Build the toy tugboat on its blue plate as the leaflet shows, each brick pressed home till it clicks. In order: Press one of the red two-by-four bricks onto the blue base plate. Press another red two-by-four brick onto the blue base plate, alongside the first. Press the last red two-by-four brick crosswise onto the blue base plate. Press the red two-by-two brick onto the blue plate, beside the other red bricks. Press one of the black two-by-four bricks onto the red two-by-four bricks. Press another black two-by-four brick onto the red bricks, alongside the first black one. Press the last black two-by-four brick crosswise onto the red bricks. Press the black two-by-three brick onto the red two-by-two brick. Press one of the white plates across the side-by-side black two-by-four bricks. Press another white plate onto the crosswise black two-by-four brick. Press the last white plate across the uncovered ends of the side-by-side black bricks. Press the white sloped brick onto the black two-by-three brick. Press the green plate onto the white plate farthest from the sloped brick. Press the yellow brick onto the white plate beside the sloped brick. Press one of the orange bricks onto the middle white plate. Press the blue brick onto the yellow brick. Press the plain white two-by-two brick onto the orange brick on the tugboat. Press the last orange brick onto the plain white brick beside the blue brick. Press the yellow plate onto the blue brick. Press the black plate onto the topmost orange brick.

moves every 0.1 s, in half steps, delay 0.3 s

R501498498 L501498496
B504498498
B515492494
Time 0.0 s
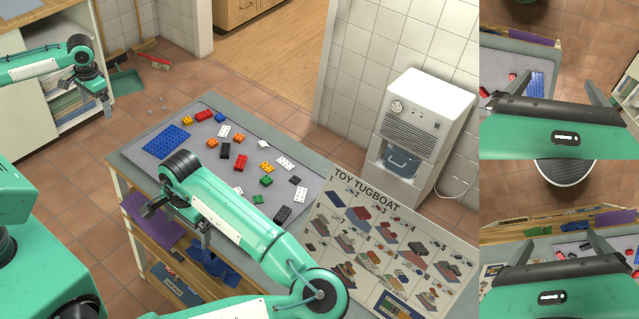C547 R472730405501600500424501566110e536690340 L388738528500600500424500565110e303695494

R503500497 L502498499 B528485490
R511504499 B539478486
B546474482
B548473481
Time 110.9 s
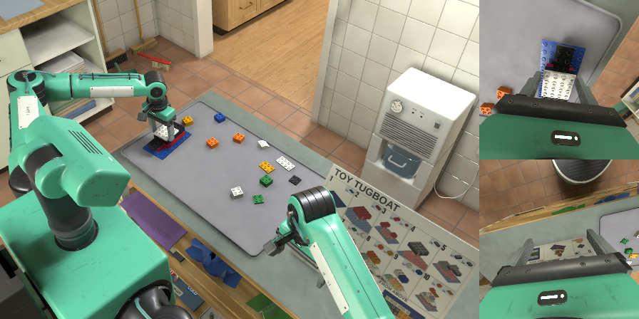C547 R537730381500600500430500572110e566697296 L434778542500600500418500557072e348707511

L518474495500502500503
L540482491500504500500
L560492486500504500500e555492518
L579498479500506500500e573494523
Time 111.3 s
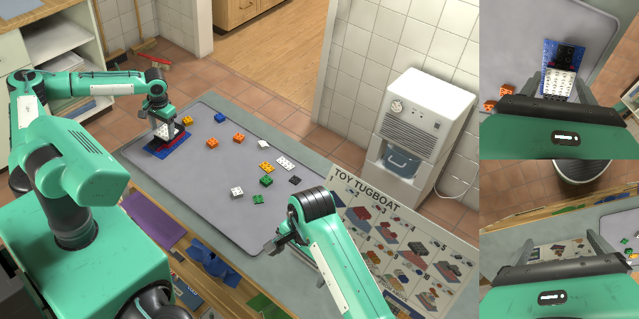C547 R537730381500600500430500572110e566697296 L435775541500600500418500557073e348706511

Re499498502 L592498476500506500500e587494523
L601498475500506500500
L603496475502506501500
L601496475502508501500
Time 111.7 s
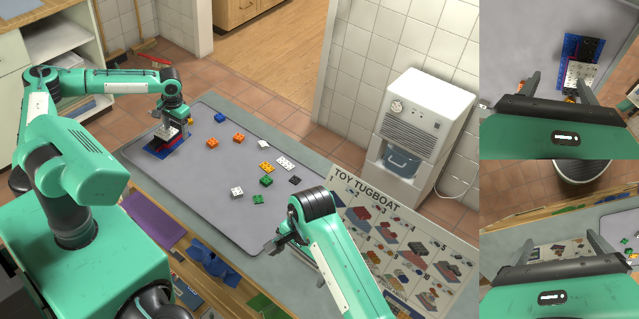C547 R537730381500600500430500572110e566697296 L449774538500600500420500560075e358705515

L600500476500508500500
L600500476501506498500e602500500
L601502475501506498500e604498494
L601502475501508498500
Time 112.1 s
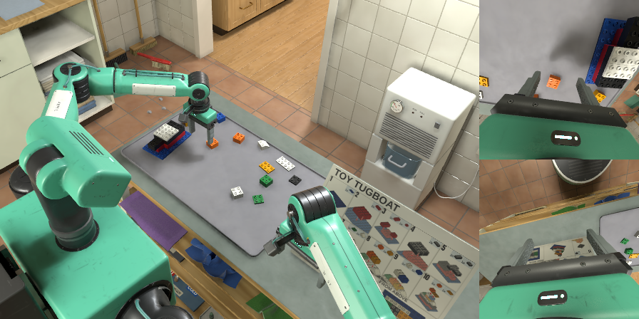C547 R537730381500600500430500572110e566697296 L471773534499600500423499564075e378705518

L600504476500508500500
L600506476500506500500
L600510476501506498500
L600510476501508498500e608514462
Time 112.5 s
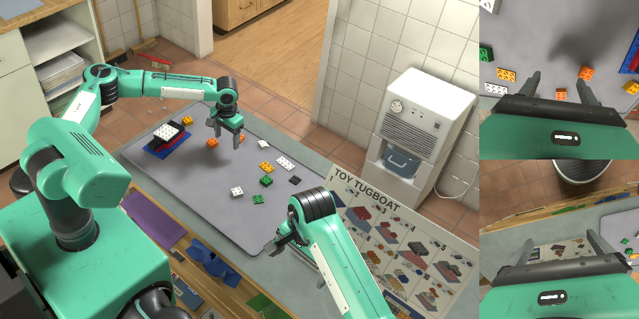C547 R537730381500600500430500572110e566697296 L494774529500600500427500568075e400705517

L600512476502506499500e607512453
L600510476502506499500e611516444
L596510477501506498500e605518436
L585506480501506498500
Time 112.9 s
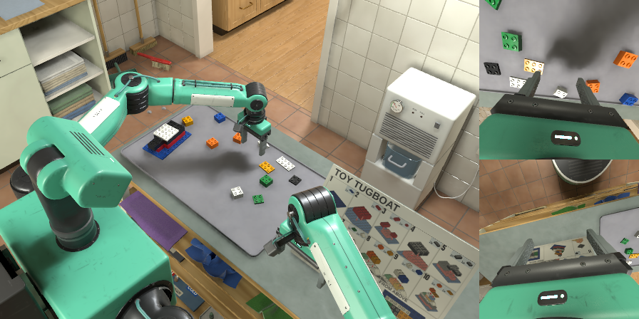C547 R537730381500600500430500572110e566697296 L516777524500600499430500572075e422708511

L569504484501506498500
L547502488
L526500495502502499500
L509500498
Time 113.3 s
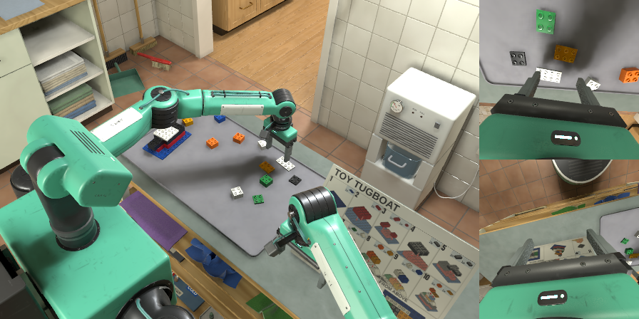C547 R537730381500600500430500572110e566696296 L536779520500600499433500574075e444711498

hold
hold
hold
hold
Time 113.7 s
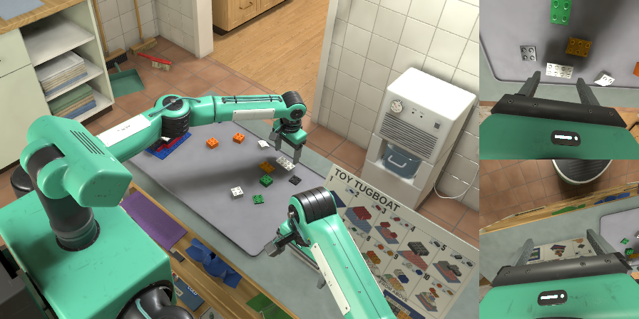C547 R537730380500600500430500572110e566697296 L542780518500600500434500575075e453712491

hold
hold
L494498500
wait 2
L496496501
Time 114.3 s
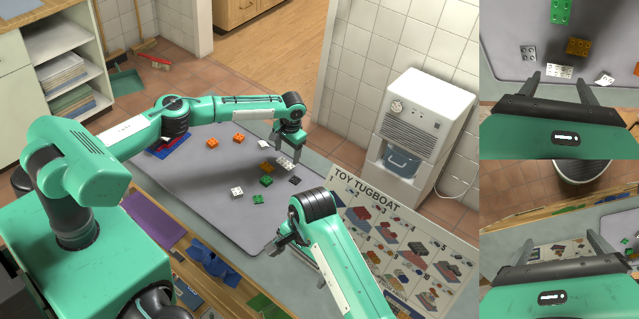C547 R537730380500600500430500572110e566697296 L542780518500600500434500575075e453712491

hold
L496498499
L496504499
L496510499
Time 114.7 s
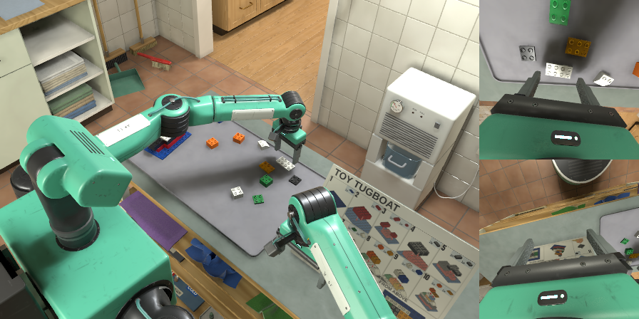C547 R537730380500600500430500572110e566697296 L542779519500600500434500575075e453712491

L497520497
L497528497
L496532499
L496530499
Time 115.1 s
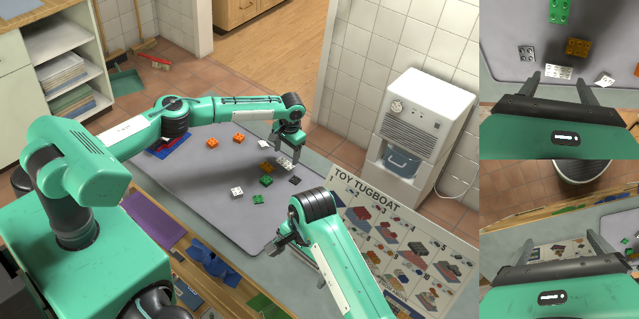C547 R537730380500600500430500572110e566697296 L542781519500600500434500575075e453713491

L496524499
L496514499
hold
hold
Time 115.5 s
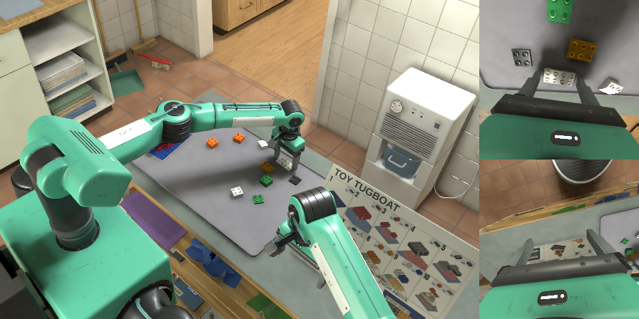C547 R537730381500600500430500572110e566697296 L542788518500600500434500576075e454717490

L496498501500498500475
hold
hold
hold
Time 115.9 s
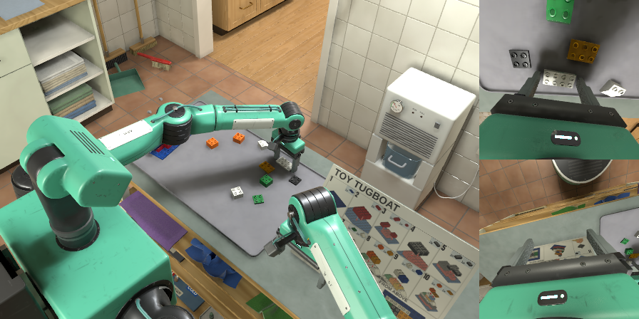C547 R537730380500600500430500572110e566697296 L542790518500600500434500575074e454718490

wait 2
L489494501
L477486506
L461476514500498500500
L445466520498496499500e449476548
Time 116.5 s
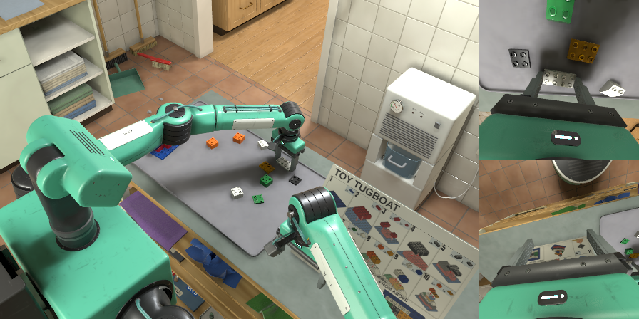C547 R537730380500600500430500572110e566697296 L541790519500600500434500575063e454718489

L428454525498496499500e428464556
L415448530500494500500
L407448534500494500500
L405456535498494501500
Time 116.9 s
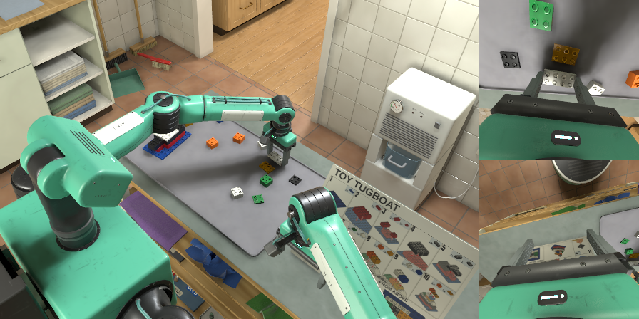C547 R537730381500600500430500572110e566697296 L533784522500600500432500574063e445715497

L407466534498494501500e414480538
L407476534500492500500e420480531
L407488534500492500500
L407496536499494502500
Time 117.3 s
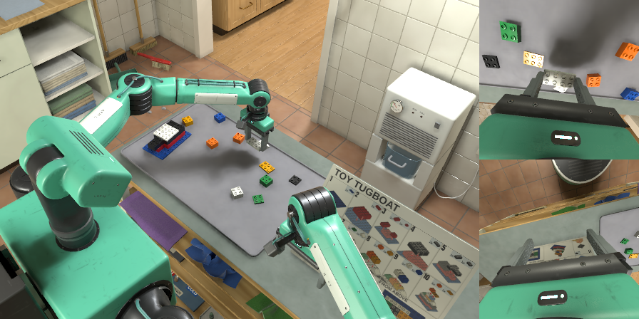C547 R537730380500600500430500572110e566697296 L513775529500600500429500571063e425708510

L407498536498494501500
L407498534500494500500
L407498534500494500500e423496509
L409498535500494500500e424496505
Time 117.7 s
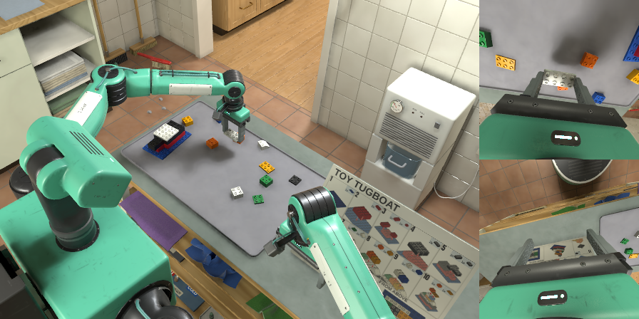C547 R537730381500600500430500572110e566697296 L494772537500600500426500567063e406705516

Re502504507 L409498535500492500500e427498500
L407500534500492500500e427502500
L408498532499494502500e431502495
L410498533499494502500e435502494
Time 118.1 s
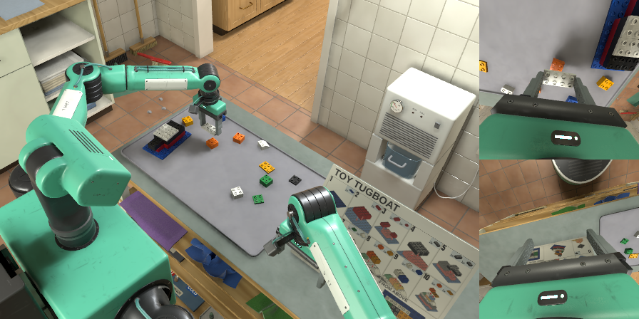C547 R537730381500600500430500572110e566696296 L474772544501600500423500563063e387705518

L417500530500494500500e440504491
L426500527500494500500e450502492
L443510519e466506495
L461516514500498500500e479506494
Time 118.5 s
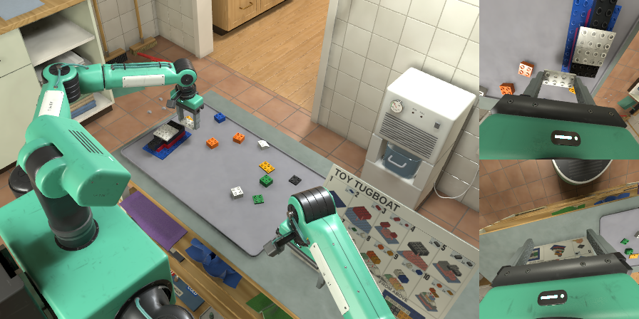C547 R537730381500600500430500572110e566697296 L455772552500600500419500559063e371705517

L477516508
L491510504
L498504499
hold
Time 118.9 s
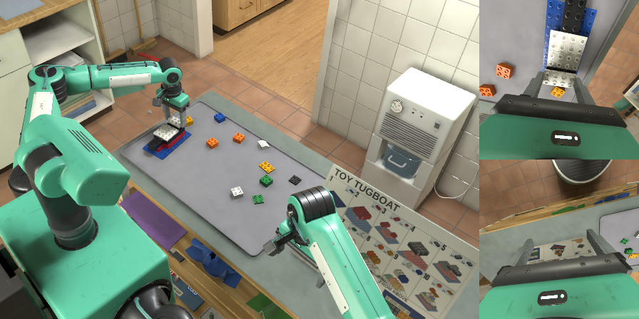C547 R537730381500600500430500572110e566697296 L443775556500600500418500557063e361705515

hold
hold
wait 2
L503496497
hold
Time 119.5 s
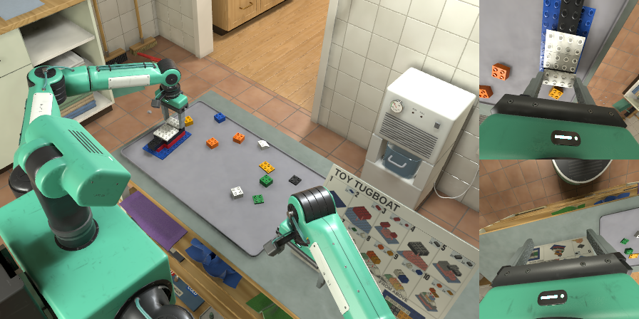C547 R537730381500600500430500572110e566697296 L443777556500600500418500557063e361706515

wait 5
L499498498
L497500495500498500500
L497502495
L497502495
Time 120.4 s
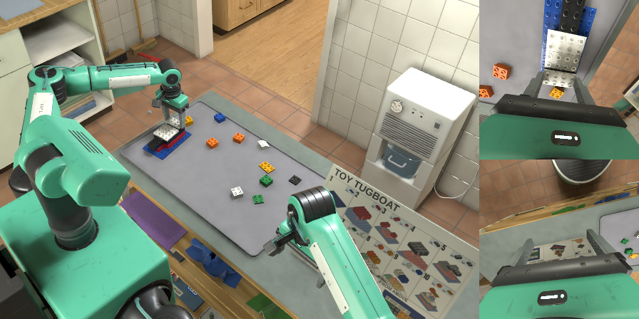C547 R537730381500600500430500572110e566697296 L443776556500600500418500557063e361706515

L499502496
L499502498
L499502498
L499504498
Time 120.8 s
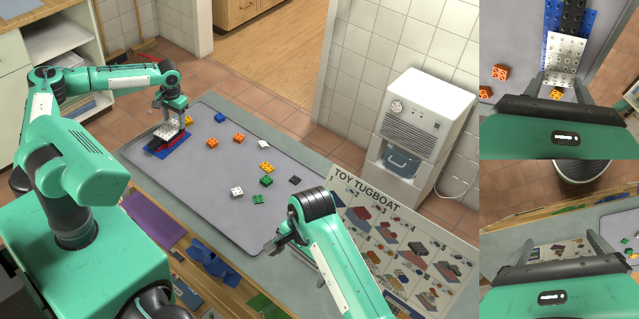C547 R537730381500600500430500572110e566697296 L443777555500600500417500556063e361706515

L499510498
L499518498
L499524498
L499528498
L499528498
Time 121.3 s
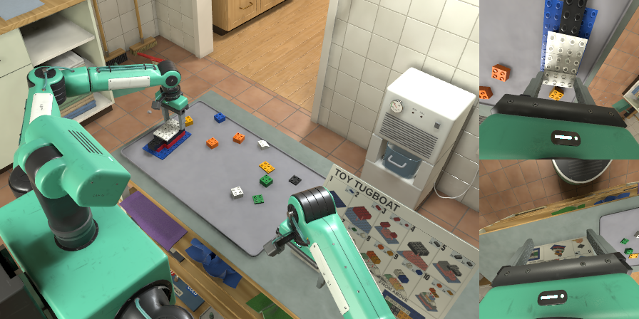C547 R537730381500600500430500572110e566697296 L443778555500600500418500557063e361707515

hold
hold
L499514498
L499506498
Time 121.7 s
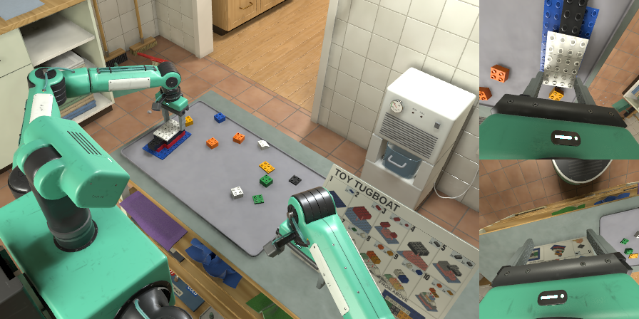C547 R537730380500600500430500572110e566697296 L443779555500600501418500557063e361707515

L499500498
L499496498500500500510
L499496498500500500509
hold
hold
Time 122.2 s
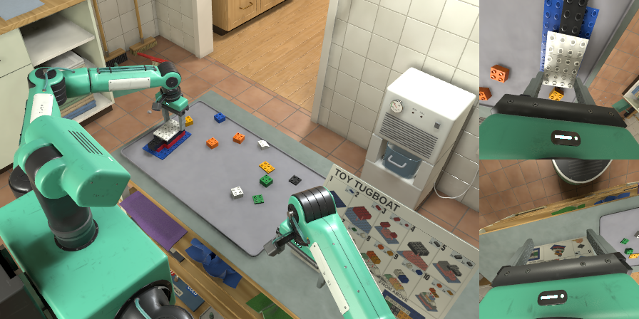C547 R537730381500600500430500572110e566697296 L443779555500600500418500557063e361707515

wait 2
L499490498
L501480498
L509474496500502500500
L523476494500504500471
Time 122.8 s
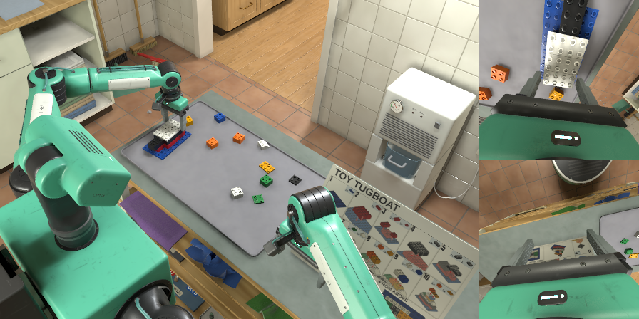C547 R537730381500600500430500572110e566697296 L443778555500600500418500557072e361707515

L546484490500508500500
Re501502502 L568492486500514500500e563492512
L588496481500518500500
L600496478500518500500
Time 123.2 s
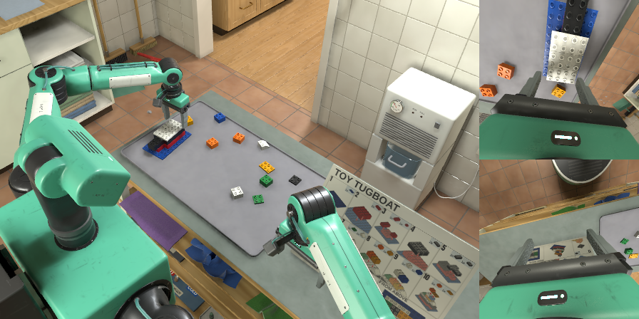C547 R536730381500600500430500572110e566697296 L445774555500600500418500558071e362706516

L606500478500518500500
L606500478501520498500
Re501502502 L606502478501520498500e607502495
L606504478502520501500
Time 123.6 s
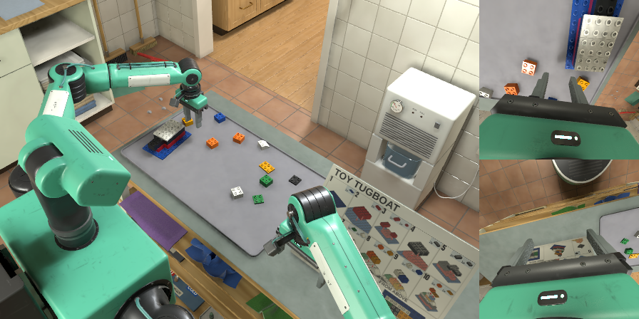C547 R537730381500600500430500572110e566697296 L463773552500600500426500567043e378705518

L608508479502520501500
L607514476501520498500
L606514478501520498500
L604514479501520498500
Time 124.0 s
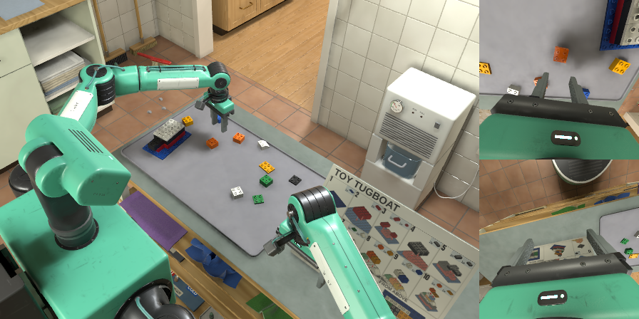C547 R537730381501600500430500572110e566697296 L487774547500600500436500577043e400706517

L593512481502518499500
L577508484502514499500e597510451
L553504490501510498500
L531502494501506498500
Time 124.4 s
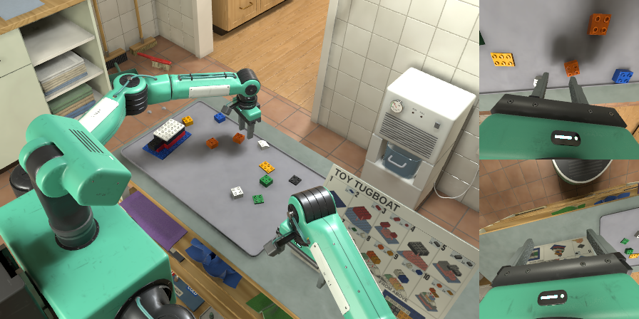C547 R537730381500600500430500572110e566697296 L510778543500600499449501586043e424710510

L511500499
hold
hold
hold
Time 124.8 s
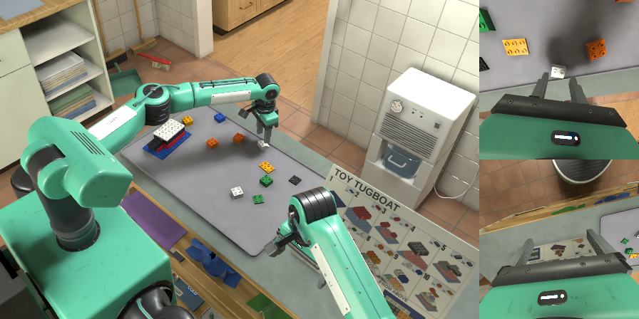C547 R537730380500600500430500572110e566698296 L523779541500600500456500590043e439712502

hold
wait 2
L494498498
hold
hold
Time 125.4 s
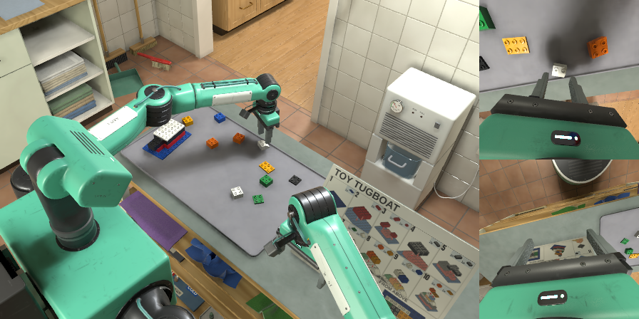C547 R537730380500600500430500572110e566698296 L524779541500600500456500590043e439712502

L496498499
hold
L496500499
L496506499
L497514497
L499526498
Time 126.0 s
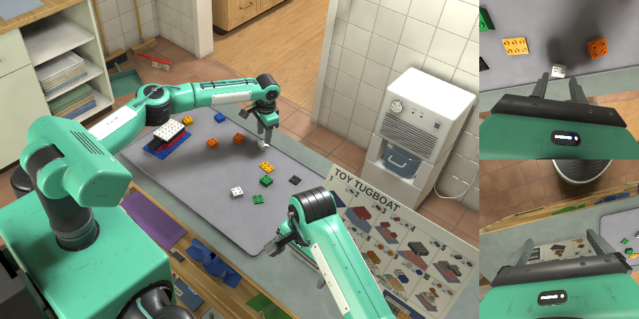C547 R537730381500600500430500572110e566698296 L523780541500600500456500590043e439712502

L498534499
L496530499
L496520499
hold
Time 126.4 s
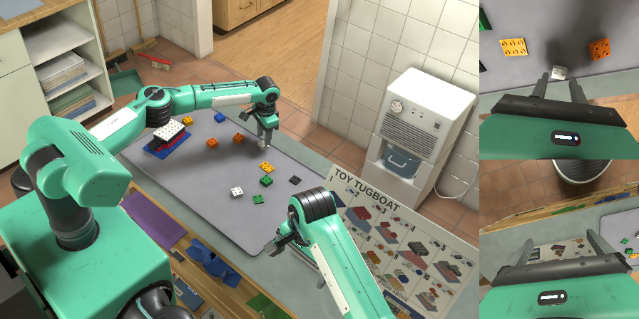C547 R537730381500600500430500572110e566698296 L523783541500600500456500590043e439714502

hold
L496498499500500500475
hold
hold
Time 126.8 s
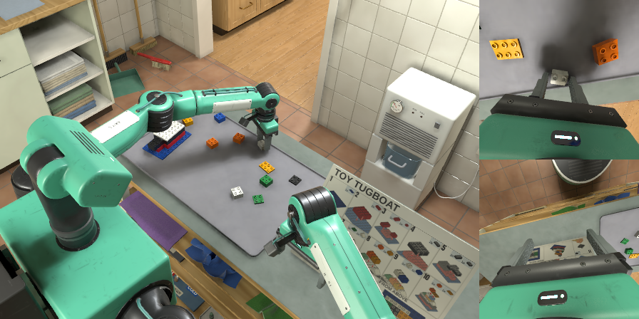C547 R537730381500600500430500572110e566698296 L523788541500600500456500590043e440717501

hold
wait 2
L499490498
L496478499
L488458499500508500500
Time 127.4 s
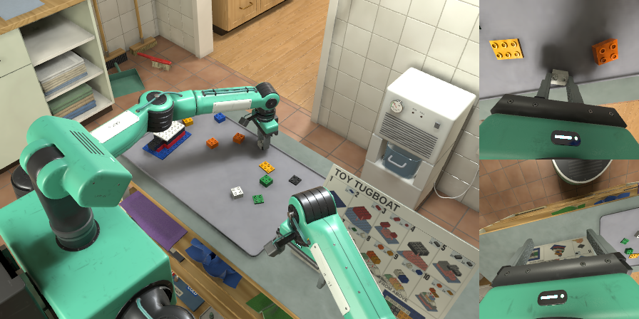C547 R537730381500600500430500572110e566698296 L523788541500600500456500590031e440717501

L476444497500516500500
L463436498500526500500e461460526
L453440497500534500500
L451456497500536500500
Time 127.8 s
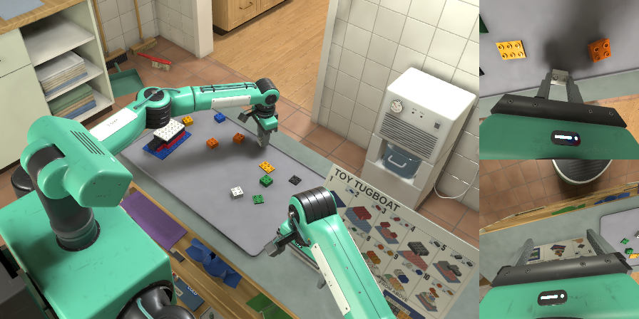C547 R537730381500600500430500572110e566698296 L522782541500600500460500591031e438715502

L451476497500538500500
L451488498500538500500
L449496498498538499500
L449498496498538501500
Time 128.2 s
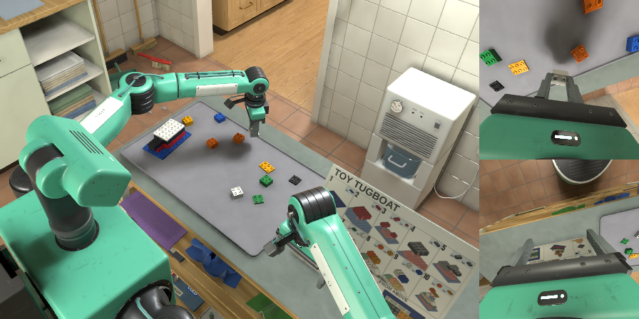C547 R537730380500600500430500572110e566698296 L513771540500600501483499599031e426707509

L451498497499538502500
Re500500506 L451498497500538500500e457494513
L451498497500538500500
L451498497500536500500
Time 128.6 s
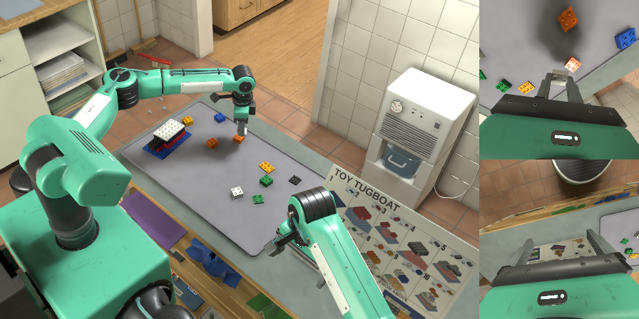C547 R537730381500600500430500572110e566698296 L503771539500600500512500599031e415706514

L451498497500536500500
L451498498500538500500
L451498498500538500500
L451498497500538500500
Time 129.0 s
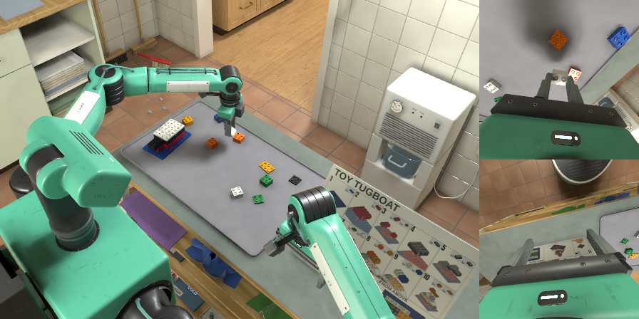C547 R537730381500600500430500572110e566698296 L492771539500600500539500592031e404705516

L451500497500538500500e462494504
L451498497500538500500
L451498497500536500500
L451500497500536500500
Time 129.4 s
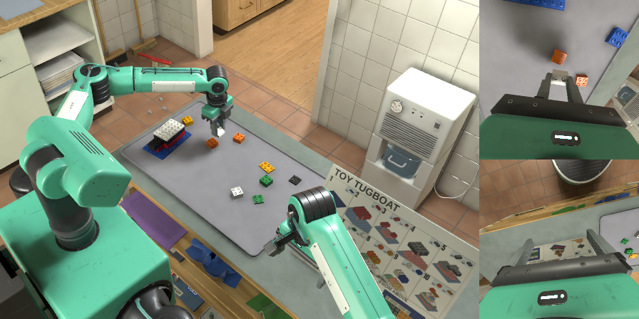C547 R537730381500600500430500572110e566698296 L482771538500600500564499577031e393705518

L451498497498538501500
L451498497499538502500
L452498495500538500500
L452498495500538500500
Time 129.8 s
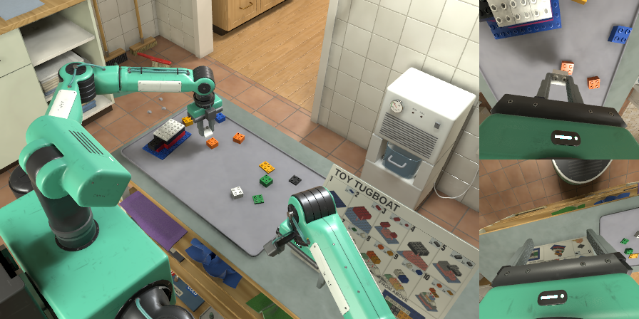C547 R537730381500600500430500572110e566698296 L472771538500600500583500556031e383705518

L451498497500538500500
L453498497500536500500
L453498497500536500500
Re501502502 L451498497500538500500e460494493
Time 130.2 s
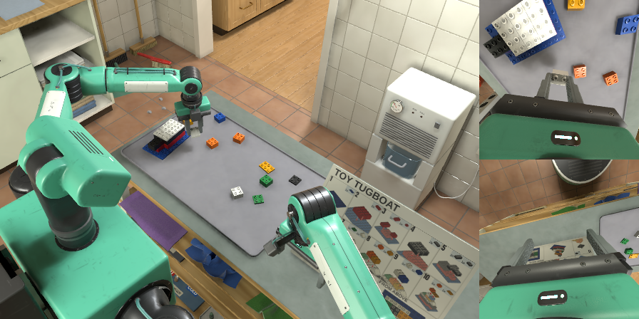C547 R537730381500600500430500572110e566698296 L462771537500600500595500530031e373705517

L451500497500538500500
L451498497500538500500
L451498497500538500500
L453498497500538500500
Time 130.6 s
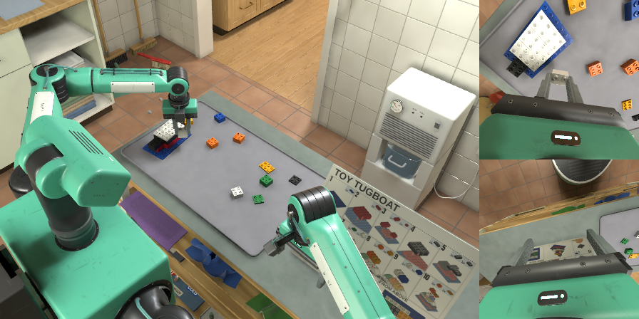C547 R537730381500600500430500572110e566698296 L451771537500600500600500502031e363705516

L453498497500538500500
L452498495500538500500
L452500495500536500500
L455508498500534500500
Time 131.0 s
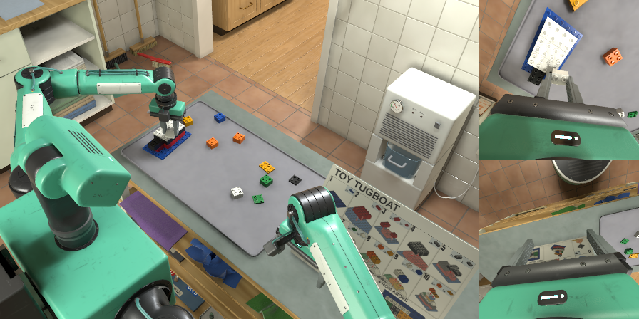C547 R537730381500600500430500572110e566698296 L441771536500600500597500474031e353705513

L459516497500532500500
L474518497500520500500
L488512499500510500500
L496506499
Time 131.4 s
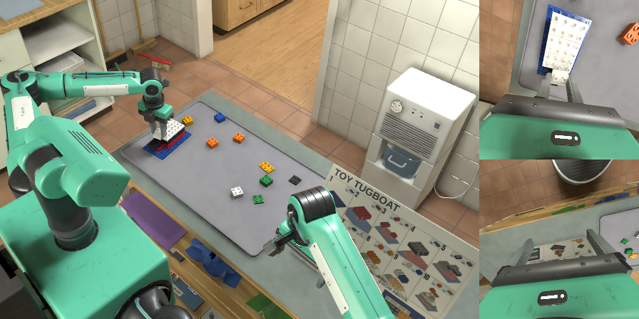C547 R537730381500600500430500572110e566698296 L431772536500600500586500449031e344706510

hold
hold
hold
hold
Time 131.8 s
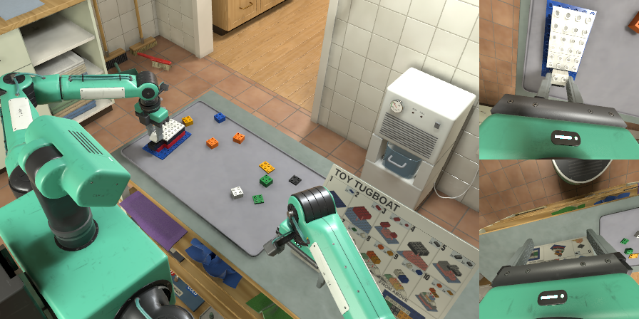C547 R537730381500600500430500572110e566698296 L429775536500600500582500443031e341707508

hold
L503498497
hold
hold
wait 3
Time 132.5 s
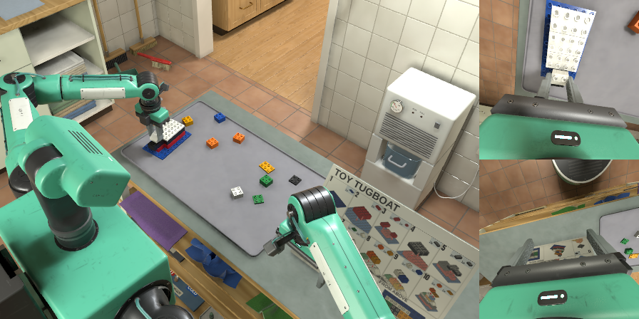C547 R537730381500600500430500572110e566698296 L429775536500600500582500443031e341707508

hold
L501498498
hold
L501500498
L501502498
L501502498
hold
L501500498
L501504498
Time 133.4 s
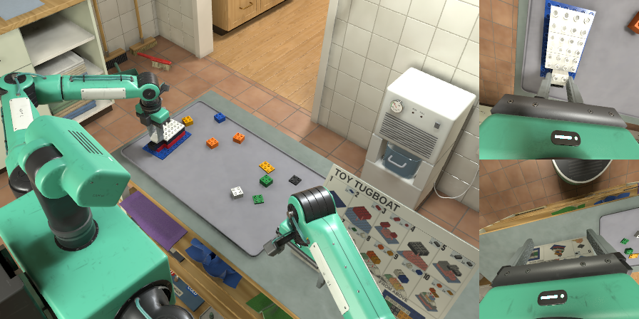C547 R537730381500600500430500572110e566698296 L430775536500600500582500443031e342707509

L501510498
L501516498
L501518498
L501516498
hold
